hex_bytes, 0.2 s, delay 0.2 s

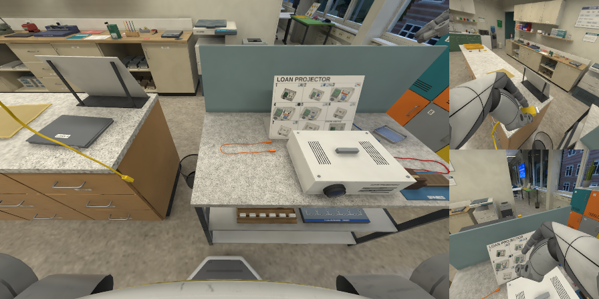R 420 68 389, -53 76 36, 57 0 82, 14, tips 15 29 134, 16 73 135, 7 47 80, -11 43 71. L -375 -11 324, 28 74 61, 91 0 -42, 7, tips 15 -32 134, 17 -61 136, 7 -48 68, -11 -47 60. Base. Head 0 48. Camera 1411, 0 74 67, 100 0 0

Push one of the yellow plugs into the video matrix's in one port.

800800800800800800DCF800800800800800800800800800800800800800800800800800800FFF7ED8A88537DA76785F800800800800800800800800800800800
